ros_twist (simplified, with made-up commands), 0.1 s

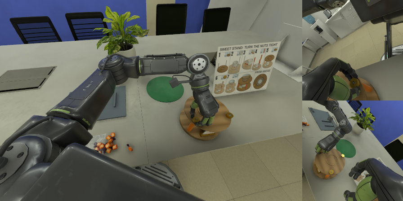R 423 -319 345, -2 -2 -100, 51 86 -3, 36, tips 15 21 125, 23 72 125, 6 73 125, -10 40 66, -22 39 60. L 357 -81 127, -1 -2 -100, 68 73 -2, 19, tips 17 -29 124, 24 -63 125, 6 -64 126, -10 -42 56, -22 -41 51. Base. Head 20 50. Camera 93 25 507, 60 22 -77, 34 -94 0

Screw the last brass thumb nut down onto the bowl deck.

right_twist: {linear: {x: 0.000, y: 0.000, z: 0.000}, angular: {x: 0.00, y: 0.00, z: 0.00}}
right_gripper: {position: 0.036}
right_thumb: {thumb_x: 0.000, thumb_y: 0.000, thumb_z: 0.000}
right_index: {index_x: 0.000, index_y: 0.000, index_z: 0.000}
right_middle: {middle_x: 0.000, middle_y: 0.000, middle_z: 0.000}
right_ring: {ring_x: 0.000, ring_y: 0.000, ring_z: 0.000}
right_little: {little_x: 0.000, little_y: 0.000, little_z: 0.000}
left_twist: {linear: {x: -0.001, y: -0.008, z: -0.001}, angular: {x: -0.04, y: -0.03, z: -1.88}}
left_gripper: {position: 0.005}
left_thumb: {thumb_x: 0.000, thumb_y: 0.000, thumb_z: 0.000}
left_index: {index_x: 0.000, index_y: 0.000, index_z: 0.000}
left_middle: {middle_x: 0.000, middle_y: 0.000, middle_z: 0.000}
left_ring: {ring_x: 0.000, ring_y: 0.000, ring_z: 0.000}
left_little: {little_x: -0.005, little_y: -0.014, little_z: -0.007}
cmd_vel: {linear: {x: 0.000, y: 0.000}, angular: {z: 0.00}}
head: {pan: 0.00, tilt: 0.00}
